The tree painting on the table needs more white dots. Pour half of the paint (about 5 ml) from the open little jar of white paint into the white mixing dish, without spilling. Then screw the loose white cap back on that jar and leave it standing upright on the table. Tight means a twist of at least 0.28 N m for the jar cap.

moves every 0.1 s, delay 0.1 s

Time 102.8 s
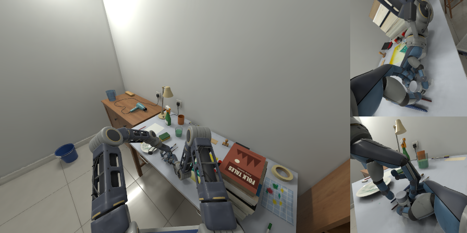C534 R482697395417545532536500593021t513521605i521554605m506554605r492536547e526599354 L481689395499600500400499498033t513484604i520437605m506439605r492466555e425594340

Lt500496500i500505500
Lt500494500i500505500m499506500
Rt502525491i497486495m499488495 Lt500494500i500505500m499506500
Rt502522493i497488496m499490496 Lt500499500i500505500m500506500
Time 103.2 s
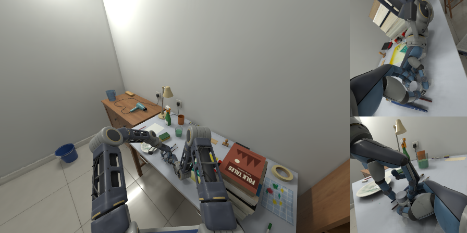C534 R482697395417545532536500593021t513521605i521554605m506554605r492536547e526599354 L481689395499600500400499498024t513480605i520443605m506443606r492466555e425594340

Li500501500m500506500
Lt501488497i499505499m500504498
Lt502475492i498509497m499508496r500500498
Lt503469488i498513495m499511493
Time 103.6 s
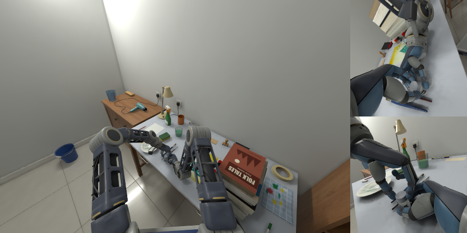C534 R481697395417545532536500593021t513521605i520554605m505554605r492536547e526599354 L481689395499600500400499498021t513480605i520445606m505448606r492466555e426594340

Rt502525491i498486495m500489495 Lt503476491i498511496m500509495r500500497
Rt503528490i498485495m500487495 L501499499t503478492i498512496
Rt503531488i498483494m499486494 Lr500500498
Rm499486494 Lr500500498
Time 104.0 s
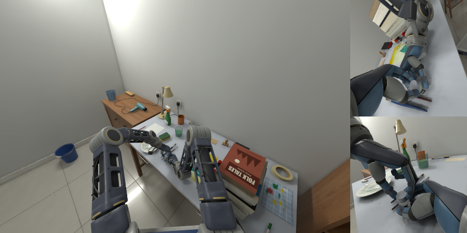C534 R482696395417545532536500593021t513521605i520554605m506554605r492536547e526598354 L481690396499600500400499498017t512476604i520445605m505447605r492466553e426594340

hold
Ri497484494 Lt504478492r500500498
L500500499
L500501499r500500498
